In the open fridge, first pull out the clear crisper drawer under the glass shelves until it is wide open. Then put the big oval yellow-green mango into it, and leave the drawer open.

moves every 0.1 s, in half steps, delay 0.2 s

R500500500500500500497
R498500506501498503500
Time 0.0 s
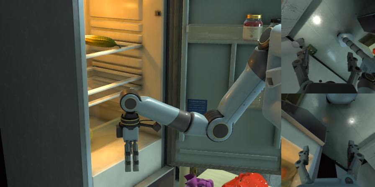C517 R490650531500600500510501400104e565618538 L551520329500600500490500600104e619486363

R495502517503494505489
R487506536508488509500 L502498501
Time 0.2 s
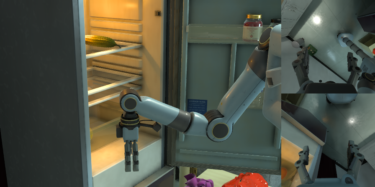C517 R490650531499600501510501401101e565619538 L551520329500600500490500600104e619486363

R479508554513480512487
R477504568516474516500 L501498503
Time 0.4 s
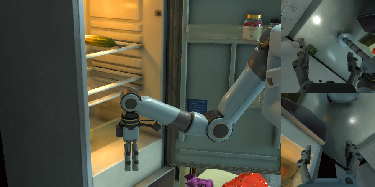C517 R489650533498600502512502401093e565619539 L551521329500600500490500600104e619486363

R479494575518472516485
R484484579521470515500
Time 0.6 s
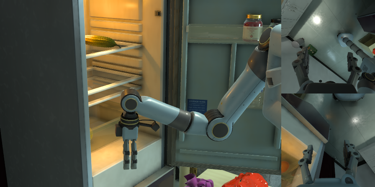C517 R487651539493600506520508402083e566619541 L551520329500600500490500600104e619486363

R488476580521470513486
R490472579522470511500
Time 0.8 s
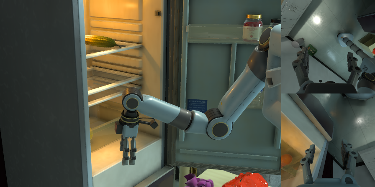C517 R485651547486598511529515405072e567620546 L551520329500600500490500600104e619486363

R490468579522470511486
R493468577522470509500
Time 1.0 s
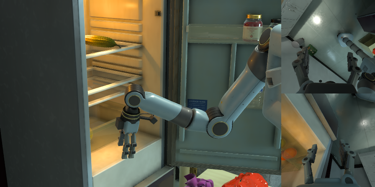C517 R483648555481597517538523411063e568620550 L551520329500600500490500600104e619486363

R493466575524470510489
R491466575525472508500
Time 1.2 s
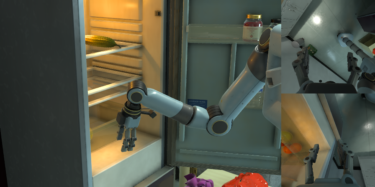C517 R482645563475594522547531417053e570620555 L551520329500600500490500600104e619486363

R491466575525472508500
R488470572523474507500
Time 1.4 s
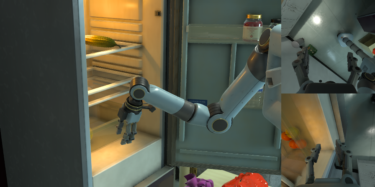C517 R481641570469591526554540426046e571620561 L551520329500600500490500600104e619486363

R486476565519476506500
R481490555515480505500
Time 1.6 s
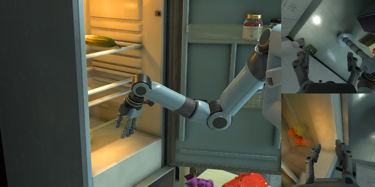C517 R480637579463587532561548437046e573619569 L551520329500600500490500600104e619486363

R477502545510488503500
R478512531506494502500
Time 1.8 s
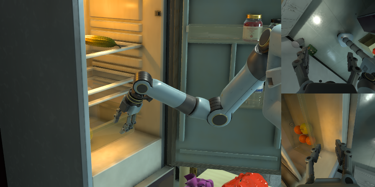C517 R478636585459585534564553444046e574617574 L551520329500600500490500600104e619486363

R484510518501498503500
R492508506
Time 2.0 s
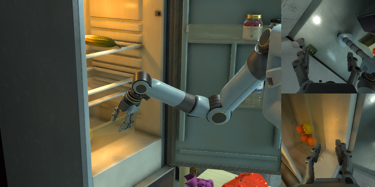C517 R476637588458584534565554447046e574617575 L551520329500600500490500600104e619486363

hold
R500500500
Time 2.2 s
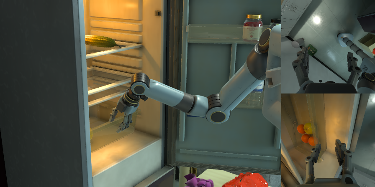C517 R475638590458584534565554447046e573616576 L551520329500600500490500600104e619486363

hold
hold
R491500508500502500500
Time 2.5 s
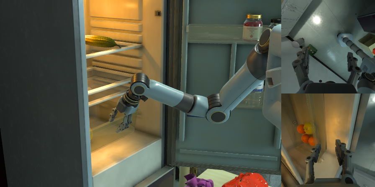C517 R474638590457584534565554447046e573616576 L551520329500600500490500600104e619486363

R479502519
R461504532
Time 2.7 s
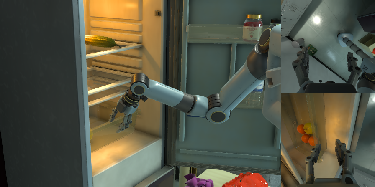C517 R474638590458584534565554447046e573616576 L551520329500600500490500600104e619486363

R449508543
R446512544
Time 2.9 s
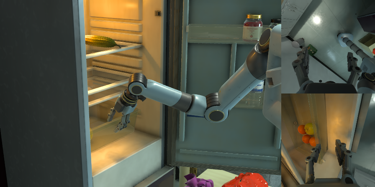C517 R472639592458584534565554447046e572615576 L551520329500600500490500600104e619486363

R454518540
R463526532
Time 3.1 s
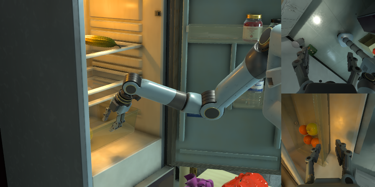C517 R466640597458584534565554447046e568613576 L551520329500600500490500600104e619486363

R471530526
R477534520
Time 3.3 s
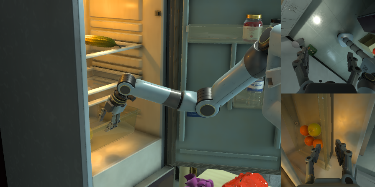C517 R461642600458584534565554446046e564610576 L551520329500600500490500600104e619486363

R480536517
R486530512
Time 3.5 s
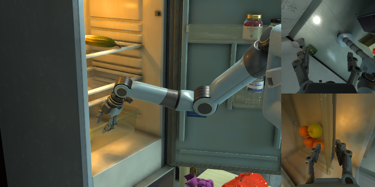C517 R458646603458584534565554447046e560607575 L551520329500600500490500600104e619486363

R491520508
hold
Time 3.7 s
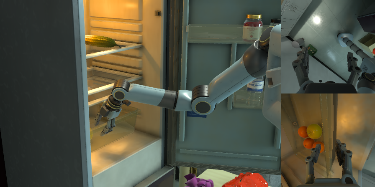C517 R456649604458584534565554447046e559607574 L551520329500600500490500600104e619486363

R500502500
hold
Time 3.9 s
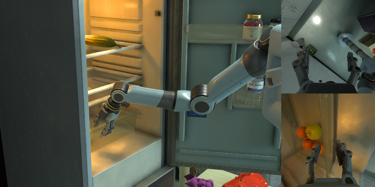C517 R456651605458584534565554447046e558606574 L551520329500600500490500600104e619486363

R500500500500502500460
R500500500500502500460
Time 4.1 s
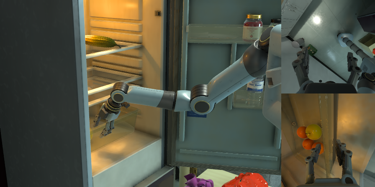C517 R456651605458584534565554447046e558606574 L551520329500600500490500600104e619486363

R500498500500500500460
R502498501500500500466
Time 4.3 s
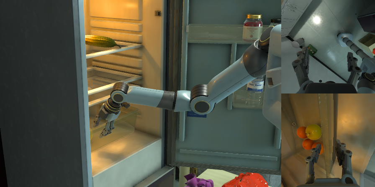C517 R455651605458584535564554446040e558606574 L551520329500600500490500600104e619486363

hold
hold
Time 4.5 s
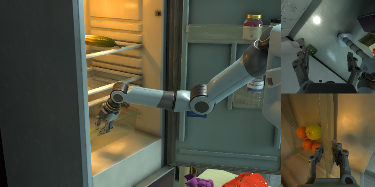C517 R456651605458584535565554446016e558606573 L551520329500600500490500600104e619486363

hold
hold
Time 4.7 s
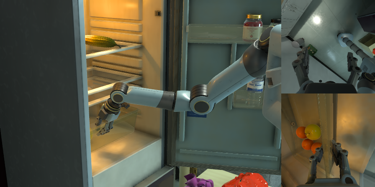C517 R456652605459584534565554446013e558606573 L551520329500600500490500600104e619486363

R502492501
R504492499
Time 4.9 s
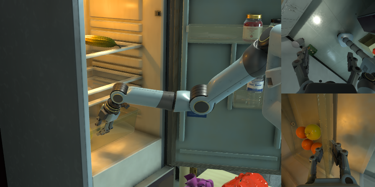C517 R455652605458584535565554446012e558606573 L551520329501600500490500600104e619486363

R508492496
R516492488
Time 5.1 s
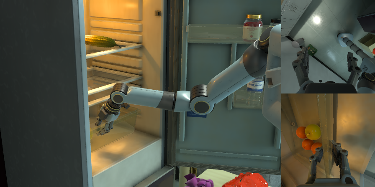C517 R455652605458584535565554447012e558606573 L551520329501600500490500600104e619486363

R525492481
R533492475
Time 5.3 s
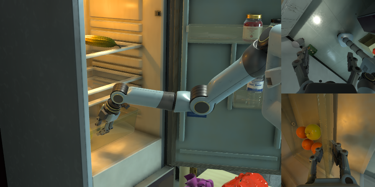C517 R456652605458584535565554447012e558606573 L550520330501600500490500600104e619486363

R539492470
R544492466
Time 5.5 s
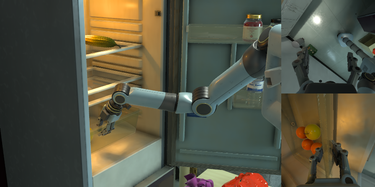C517 R458652603458584535565555447012e560608574 L550520330501600500490500600104e619486363

R547492462
R550494459
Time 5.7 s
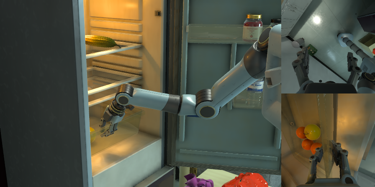C517 R461652600458584535565555447012e564611574 L550520329501600500490500600104e619486363

R554494456
R559494453
